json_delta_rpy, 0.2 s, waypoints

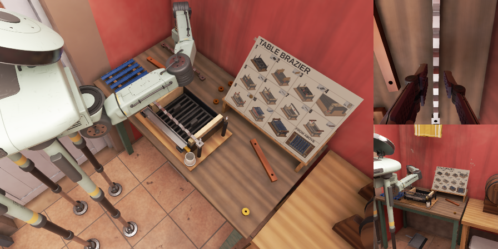R 746 327 68, 0 0 -100, 98 22 0, 28. Base. Camera 281 -621 1022, 25 48 -84, 89 -46 0

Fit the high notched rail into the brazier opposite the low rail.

{"arm": {"position": {"x": 0.9, "y": -0.5, "z": -15.0}}, "base": {"forward": 0.0, "left": -0.1, "turn_left": 0.0}}
